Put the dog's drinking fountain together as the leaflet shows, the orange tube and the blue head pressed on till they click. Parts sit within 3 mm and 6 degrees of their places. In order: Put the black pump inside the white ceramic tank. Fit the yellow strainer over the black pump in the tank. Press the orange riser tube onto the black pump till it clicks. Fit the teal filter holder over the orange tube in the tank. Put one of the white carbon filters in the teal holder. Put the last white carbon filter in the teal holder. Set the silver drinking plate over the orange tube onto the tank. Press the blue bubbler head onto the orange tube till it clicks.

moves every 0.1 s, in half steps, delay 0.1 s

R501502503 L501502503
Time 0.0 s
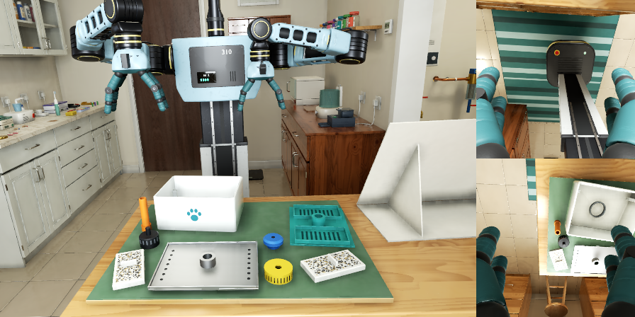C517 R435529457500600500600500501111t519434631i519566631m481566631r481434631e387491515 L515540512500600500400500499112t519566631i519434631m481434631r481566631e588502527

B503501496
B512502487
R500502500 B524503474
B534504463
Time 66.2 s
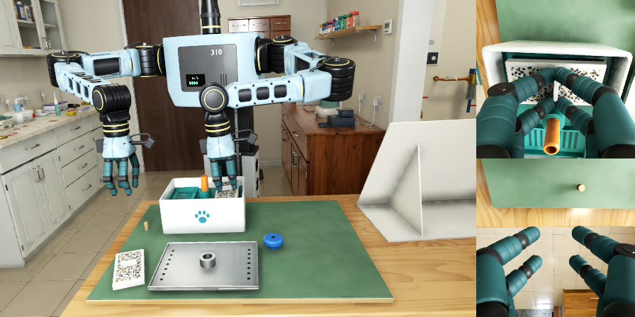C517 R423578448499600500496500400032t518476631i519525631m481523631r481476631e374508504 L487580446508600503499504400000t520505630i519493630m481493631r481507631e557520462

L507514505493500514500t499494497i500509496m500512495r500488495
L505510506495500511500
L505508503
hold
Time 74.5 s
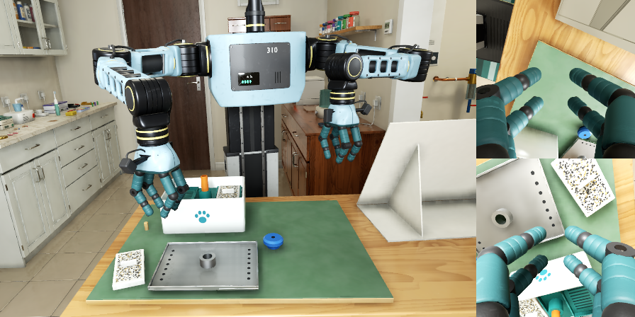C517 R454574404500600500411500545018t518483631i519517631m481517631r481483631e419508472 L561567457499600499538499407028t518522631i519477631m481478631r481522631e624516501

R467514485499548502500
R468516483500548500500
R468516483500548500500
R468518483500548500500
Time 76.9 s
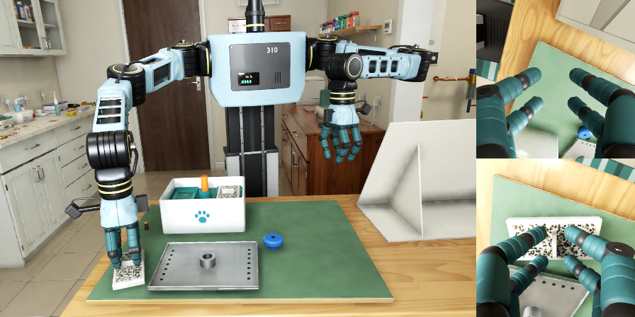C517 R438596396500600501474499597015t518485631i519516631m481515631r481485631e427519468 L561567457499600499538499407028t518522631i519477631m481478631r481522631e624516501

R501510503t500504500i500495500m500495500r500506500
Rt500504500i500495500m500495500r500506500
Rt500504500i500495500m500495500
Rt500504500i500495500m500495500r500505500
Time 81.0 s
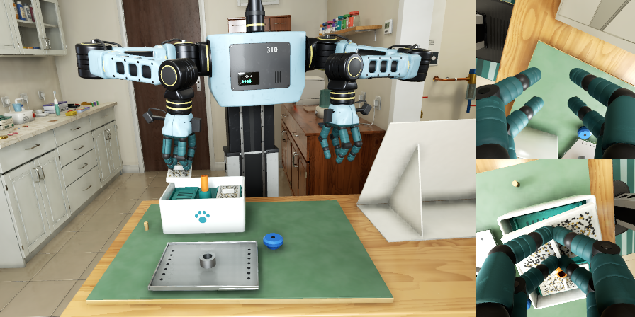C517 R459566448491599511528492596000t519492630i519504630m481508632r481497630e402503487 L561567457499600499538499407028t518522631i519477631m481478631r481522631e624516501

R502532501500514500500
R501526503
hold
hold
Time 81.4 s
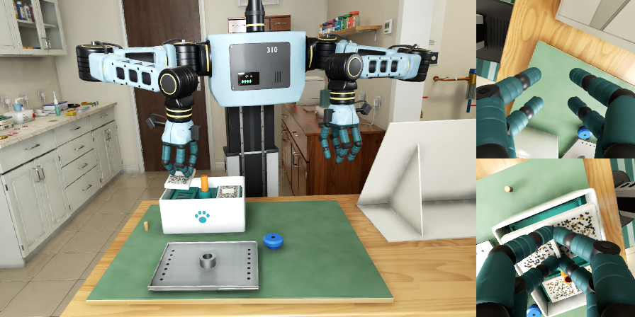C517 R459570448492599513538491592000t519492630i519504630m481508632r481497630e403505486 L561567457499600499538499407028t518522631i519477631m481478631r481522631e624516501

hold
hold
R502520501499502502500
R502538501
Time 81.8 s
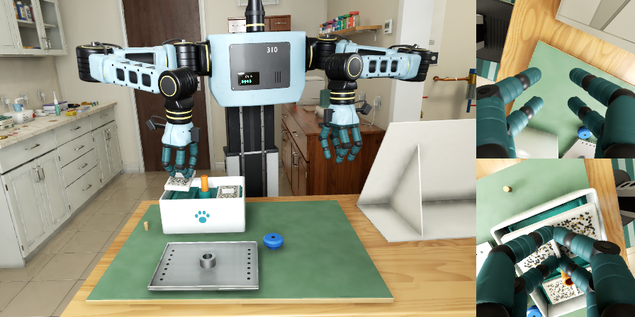C517 R459571448492599513539492592000t519492630i519504630m481508632r481497630e403505486 L561567457499600499538499407028t518522631i519477631m481478631r481522631e624516501

R501544503
R501540503
R501530503
R502522501
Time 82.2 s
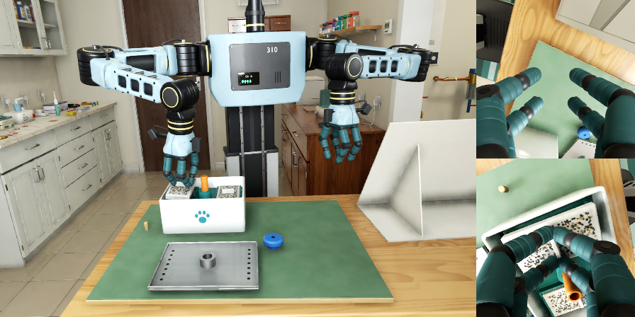C517 R459578448491599513540492591000t519492630i519504630m481508632r481497630e404507485 L561567457499600499538499407028t518522631i519477631m481478631r481522631e624516501

R503514499
R505508496
R504508498498500496500
R502508501496500492500
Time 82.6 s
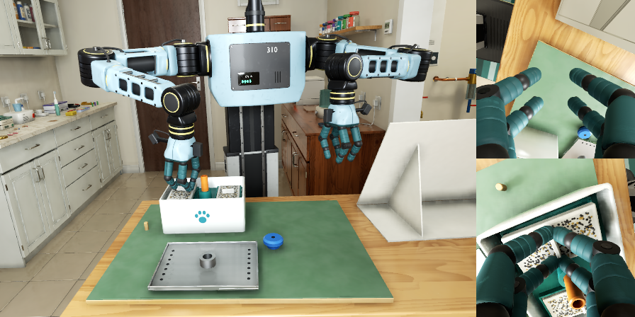C517 R460580448492599512539492592000t519492630i519504630m481508632r481497630e404508484 L561567457499600499538499407028t518522631i519477631m481478631r481522631e624516501

R497512505492500490500
R495512507492500487500
R495512507492500487500
R494512505493500488500
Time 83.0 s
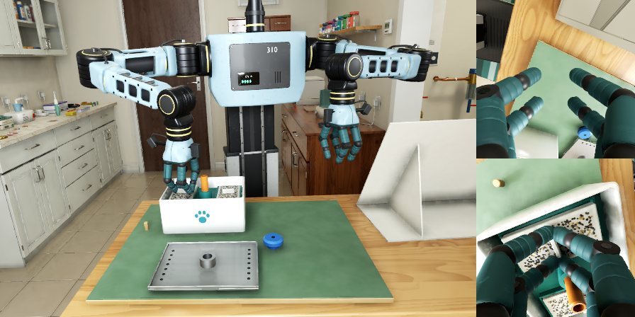C517 R459581448497600509539493592000t519492630i519504630m481508632r481497630e402508487 L561567457499600499538499407028t518522631i519477631m481478631r481522631e624516501

hold
hold
hold
hold
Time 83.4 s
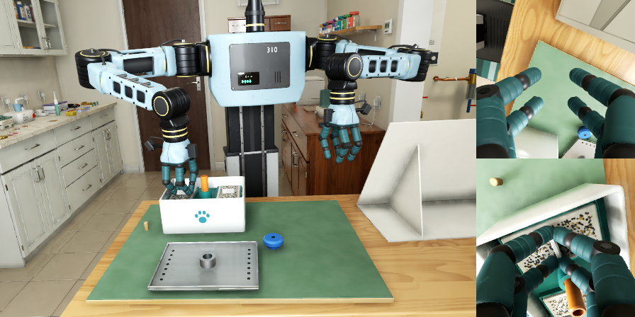C517 R459582448502600507539493592000t519492630i519504630m481508632r481497630e400508490 L561567457499600499538499407028t518522631i519477631m481478631r481522631e624516501

Rt499507496i500490494m500485492r500510494
Rt499499499i500501498m500496496r500498498
Rt499490501i500514501m500509499r500486501
Rt499487501i500518502m500514500r500482502
Rt499486501i500516502m500515500r500484502
Rt500488501m500510500r500488501
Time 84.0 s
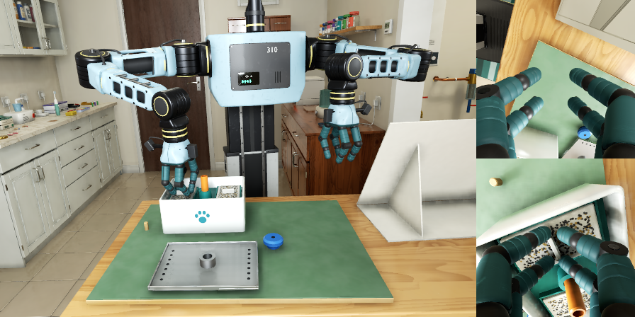C517 R459582448501600507539493592016t518483631i519516631m481517631r481486630e400508490 L561567457499600499538499407028t518522631i519477631m481478631r481522631e624516501

Rm500504500r500491501
Rt500495500r500492501
Rt500498500i500499499m500499500r500498500
R500502500t500505499i500492498m500493499r500507499
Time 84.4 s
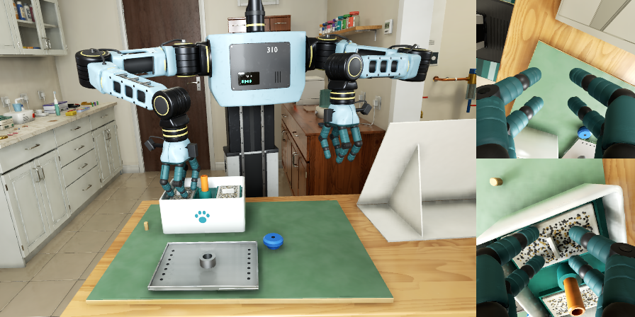C517 R459582448501600506539494592030t518475631i519522631m481523631r481479631e400508490 L561567457499600499538499407028t518522631i519477631m481478631r481522631e624516501

R500494500t500511498i500486496m500487496r500513496
R502480501t500512497i500485495m500485495r500516495
R504456498500498500500t500499501i500506501m500504501r500495501
R507428490i500511503e501474496
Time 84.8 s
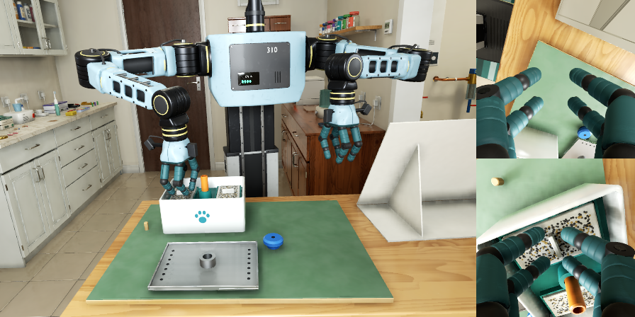C517 R459581448501600507539493592011t518483629i519511628m481513628r481488628e400508490 L561567457499600499538499407028t518522631i519477631m481478631r481522631e624516501

R511416474497494501500r500488504e512470486
R517420454497490501500e524470468
R526444430497486501500e538478451
R533472409497484501500e553486437
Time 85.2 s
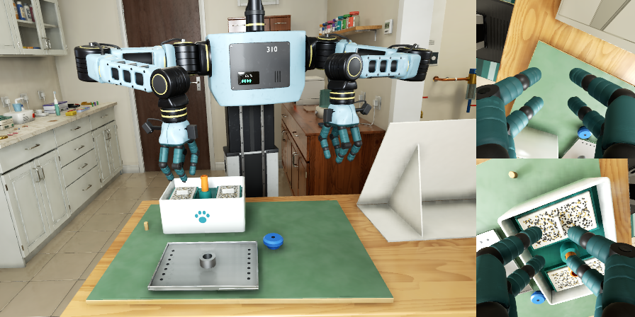C517 R460569444501600506536494593026t518478631i519521631m481521631r481479631e401504489 L561567457499600499538499407028t518522631i519477631m481478631r481522631e624515501

R539502393496482499500e570492427
R542528386496480499500
R543546384493478500500
R541558383493478500500
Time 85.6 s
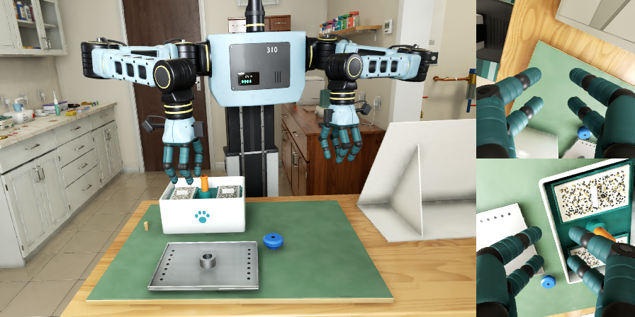C517 R467567425501600505525495597027t518478631i519522631m481521631r481478631e414504474 L561567457500600499538499407028t518522631i519477631m481478631r481522631e624516501

R540564385492478502500
R541568387492478502500
R537574397492480502500
R531578412493484500500
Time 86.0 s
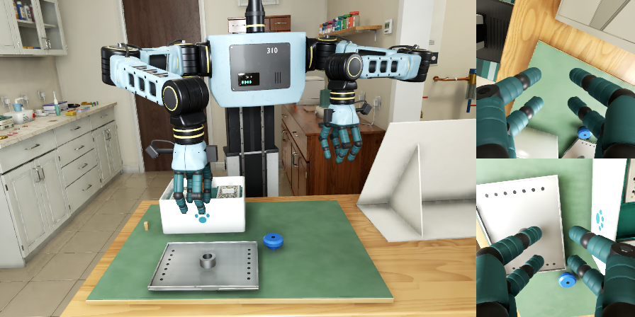C517 R473576408500600503514497599027t518478631i519522631m481522631r481478631e428508467 L561567457500600499538499407028t518522631i519477631m481478631r481522631e624516501

R523576438493488500500
R512566465
R505548486
hold
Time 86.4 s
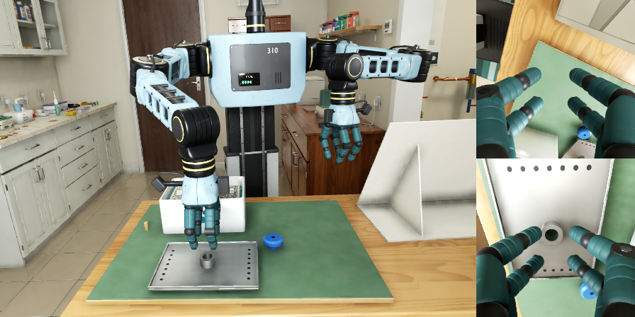C517 R477588396500600502506498600027t518478631i519522631m481522631r481478631e444515462 L561567457499600499538499407028t518522631i519477631m481478631r481522631e624516501

hold
R499506502
hold
hold
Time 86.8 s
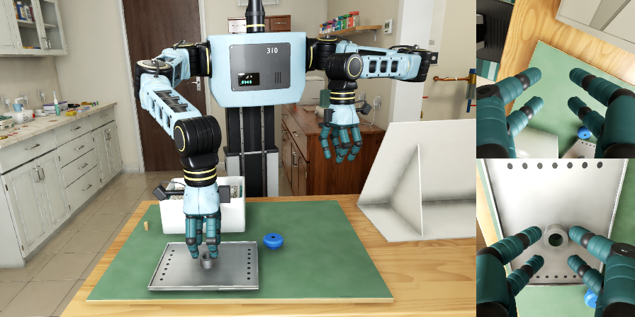C517 R478591395500600500506500600027t518478631i519522631m481522631r481478631e445517462 L561567457499600499538499407028t518522631i519477631m481478631r481522631e624516501

R501512503
R499524504
R499532504
R499532504t500506500i500495500m500495500r500506500
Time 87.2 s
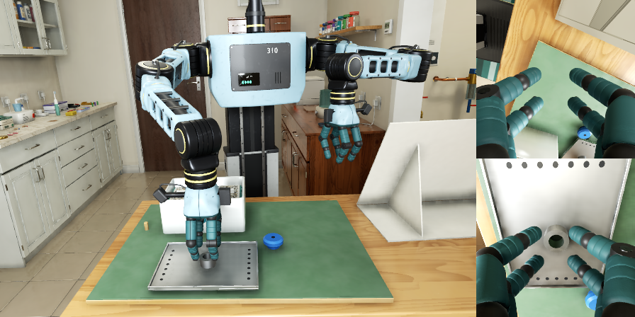C517 R478593395500600500506500600027t518478631i519522631m481522631r481478631e446519462 L561567457499600499538499407028t518522631i519477631m481478631r481522631e624516501

R501524503t500503500i500498500m500498500r500503500
R501518503t500506498i500490497m500490497r500511497
Rt500505500i500495500m500496500r500505500
R499506502r500505500
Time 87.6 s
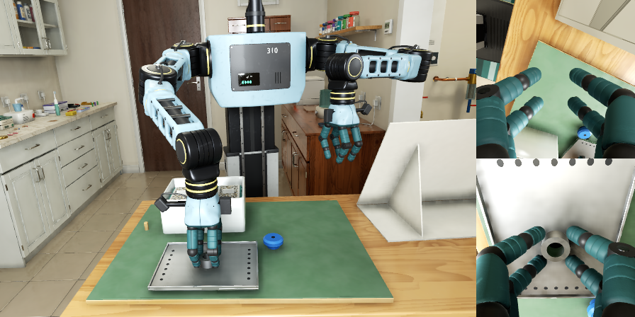C517 R478597395500600500506500600017t518483630i519516630m481516630r481485630e448520462 L561567457499600499538499407028t518522631i519477631m481478631r481522631e624516501

Ri500498501m500498501r500503501
Rt500503501i500497501m500497501r500498501
Rm500496500r500497500
Rt500504498i500495498m500495498r500507497
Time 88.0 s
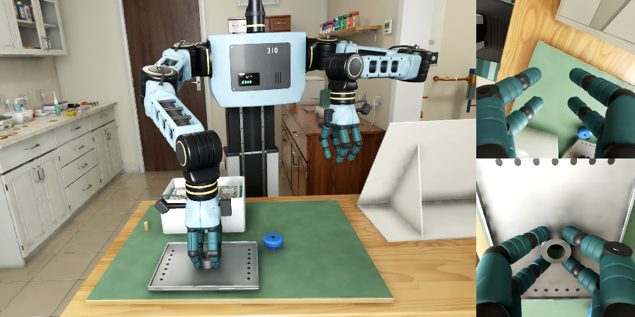C517 R478598395500600500506500600010t518487631i519514631m481514631r481486631e448521462 L561567457499600499538499407028t518522631i519477631m481478631r481522631e624516501

Rt500507496i500489495m500489495r500514495
Rt500508496i500487494m500487494r500516494
R501494503t500508497i500487494m500487494r500515494
R499480504t500507497i500487494m500485493r500516493
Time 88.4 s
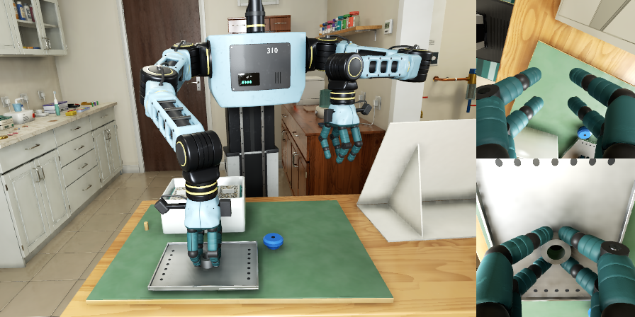C517 R478598395500600500506500600001t519491629i519509629m481512630r481489630e448521462 L561567457499600499538499407028t518522631i519477631m481478631r481522631e624516501

R500456507t500506497i500488494r500517492
R499426512
R497400522t499506497i500488493m500484492r500518491
R497384537t499506497i500486493m500482491r500520490
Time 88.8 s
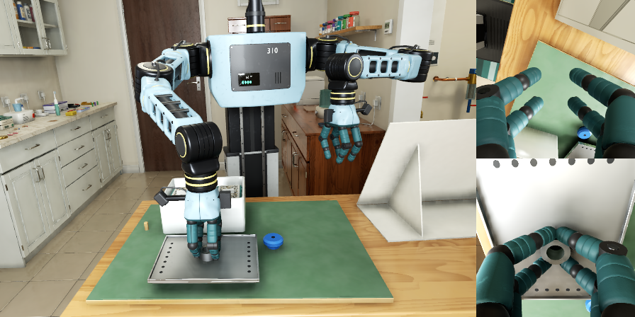C517 R478592395500600500506500600000t519494628i519508629m481512630r481488630e444517462 L561567457499600499538499407028t518522631i519477631m481478631r481522631e624516501

R494384554t499507496i500485492m500481490r500521489
R493392573r500522489
R492406594t499508496m500480490
R491424608503498499500i500485492
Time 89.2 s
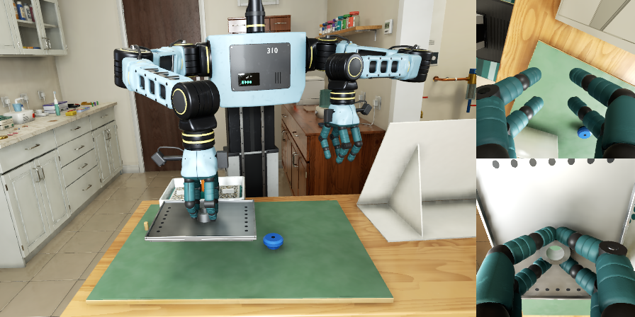C517 R477574403500600499506501600000t519494628i519507628m481512630r481489630e432508465 L561567457499600499538499407028t518522631i519477631m481478631r481522631e624516501

R490442621e421464545
R489456629e426472548
R490470631e433482548
R490480634e440490549
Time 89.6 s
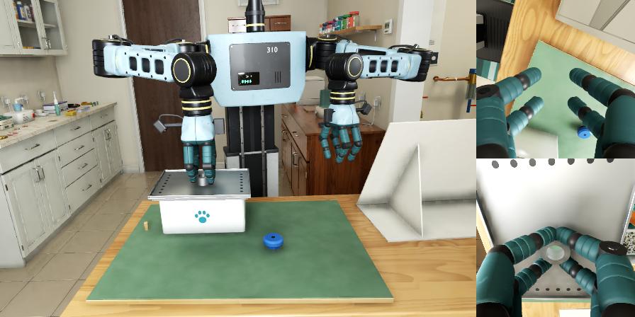C517 R476562421500600499505501600000t519494628i519507628m481511630r481489630e418502472 L561567457499600499538499407028t518522631i519477631m481478631r481522631e624515501

R492494625e446494548
R493508609
R495522581
R497530551
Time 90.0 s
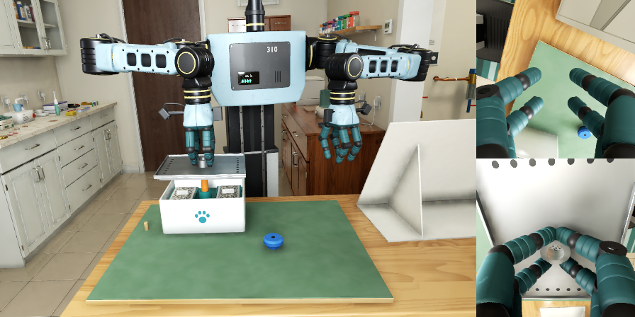C517 R474561441500600499505501600000t519494628i519507628m481511630r481489630e408501480 L561567457499600499538499407028t518522631i519477631m481478631r481522631e624515501

R498528528
R499520512
hold
R501502503
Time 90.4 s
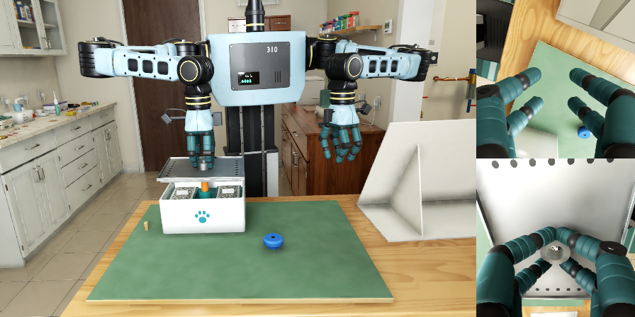C517 R473565447500600500505500600000t519494628i519507628m481511630r481489630e406502482 L561567457499600499538499407028t518522631i519477631m481478631r481522631e624515501

hold
hold
R499506504497502498500
R498512506493504495500
R498518506493504495500
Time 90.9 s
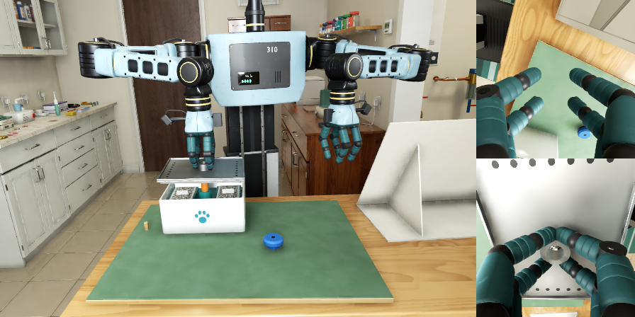C517 R473566448501600499506501600000t519494628i519507628m481511630r481489630e405503483 L561567457499600499538499407028t518522631i519477631m481478631r481522631e624515501

R498520506
R499524502
R499530502
R502534501
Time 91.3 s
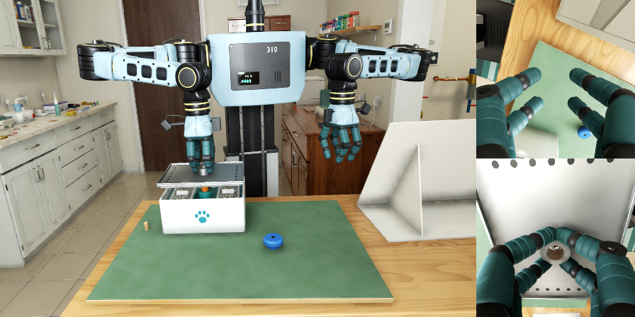C517 R473569448502600497507503600000t519494628i519507628m481511630r481489630e404504484 L561567457499600499538499407028t518522631i519477631m481478631r481522631e624515501

R501534503
R501524503
hold
hold
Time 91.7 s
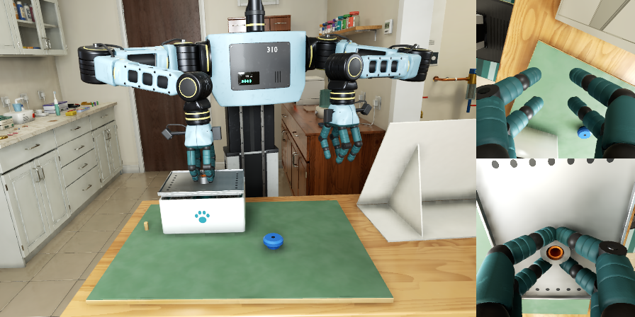C517 R473574448502600497507503600000t519494628i519507628m481511630r481489630e405506484 L561567457499600499538499407028t518522631i519477631m481478631r481522631e624515501

hold
hold
R502500501497500501500
hold
R502504501
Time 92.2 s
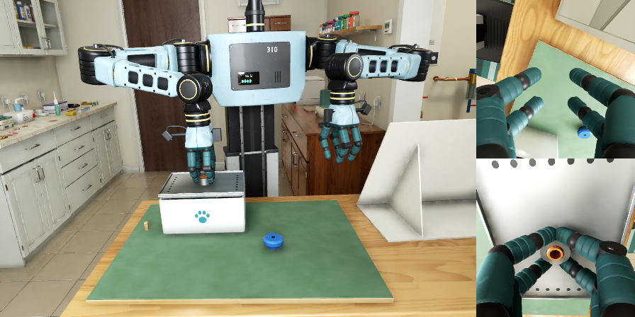C517 R473575448502600497507503600000t519494628i519507628m481511630r481489630e405506483 L561567457499600499538499407028t518522631i519477631m481478631r481522631e624515501

R501508503
R501510503
R501510503
hold
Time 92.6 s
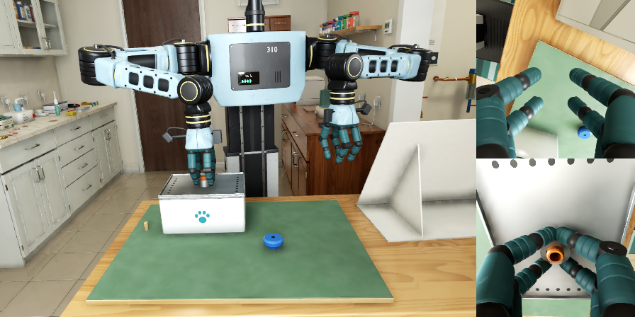C517 R473576448502600496507504600000t519494628i519507628m481511630r481489630e405506483 L561567457499600499538499407028t518522631i519477631m481478631r481522631e624515501

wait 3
R501502503t499505497i500487493m500483491r500519490
Rt499497501i500498499m500493497r500508496
R502502501500502500500t499487503i500510502m500506501r500494500
Rt499485503i500515502m500510501r500490500
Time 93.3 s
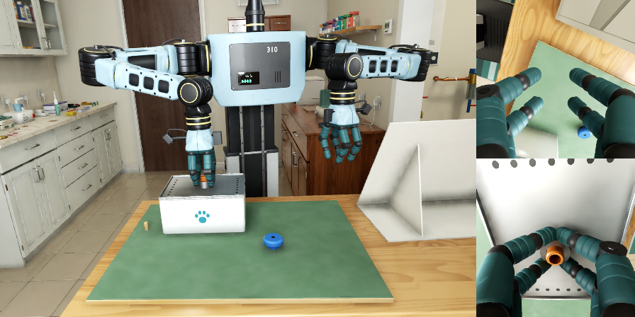C517 R473577448502600496507504600000t519493628i519507628m481512630r481488630e405507483 L561567457499600499538499407028t518522631i519477631m481478631r481522631e624515501

Rt500485503i500517503m500511502r500489501
Rt500492501i500513502m500508501
Rt500498500i500505501m500503500r500497500
Ri500503501
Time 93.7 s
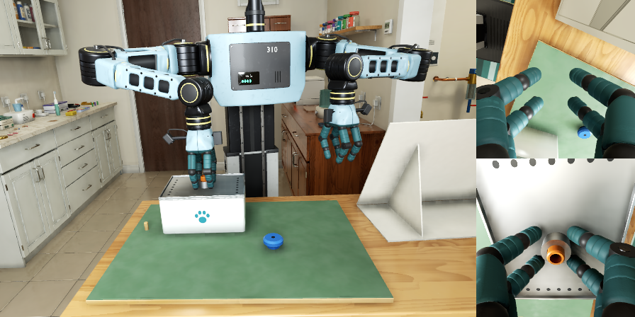C517 R473577447502600496508504600028t519477631i519522631m481522631r481477631e405507483 L561567457499600499538499407028t518522631i519477631m481478631r481522631e624515501

R498502503r500501500
R498500503
R499492502
R502478501
R508458496i500501500
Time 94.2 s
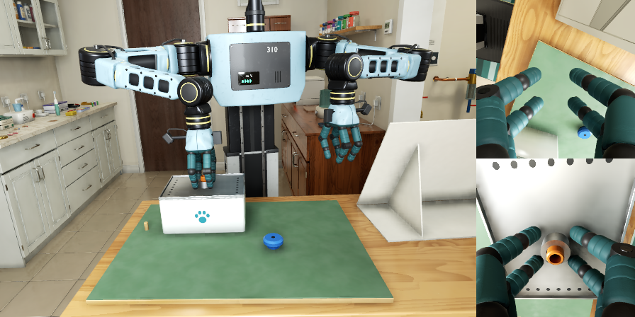C517 R473576448502600496508504600029t518478631i519523631m481522631r481478631e405507483 L561567457499600499538499407028t518522631i519477631m481478631r481522631e624515501

R515434489i500499500
R531424475500498500500t500492500i500507500m500508500r500492500e524464475
R547430460502498501500
R566454443
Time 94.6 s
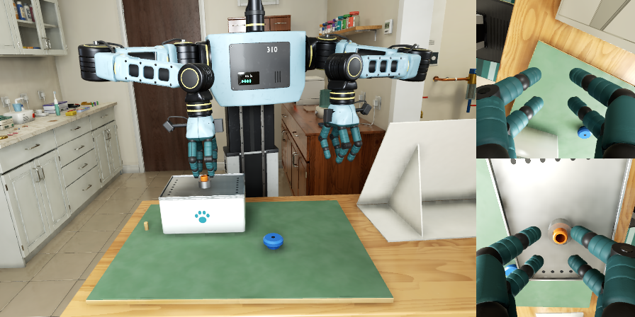C517 R475567446502600496508504600031t518476631i519524631m481523631r481477631e406504482 L561567457499600499538499407028t518522631i519477631m481478631r481522631e624515501

R583482428502498501500t500498500
R593508418502498501500
R598526414502498501500
R598540414502498501500
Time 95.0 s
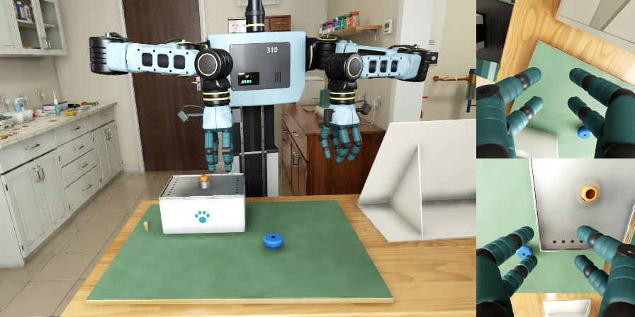C517 R487562435501600498507502600044t518470631i519530631m481530631r481470631e419501471 L561567457500600499538499407028t518522631i519477631m481478631r481522631e624516501

R595548417
R589560423499498502500
R579578431
R563596444497498501500
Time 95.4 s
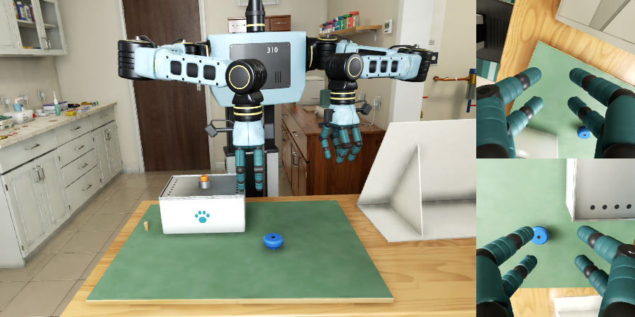C517 R503569420500600501506499600044t518470631i519530631m481530631r481470631e440505462 L561567457500600499538499407028t518522631i519477631m481478631r481522631e624516501

R543608462
R522602479
R508582491
R501556498
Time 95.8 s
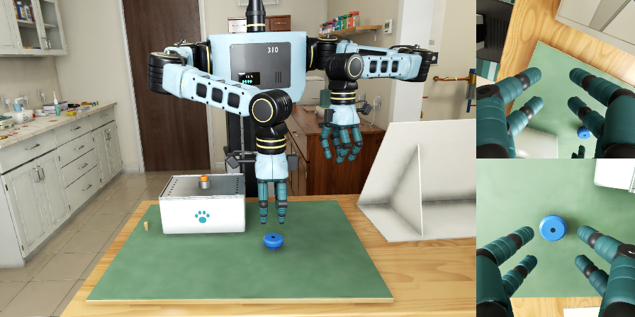C517 R512586412500600501505499600044t518470631i519530631m481530631r481470631e456515461 L561567457499600499538499407028t518522631i519477631m481478631r481522631e624516501

hold
hold
R497506501
hold
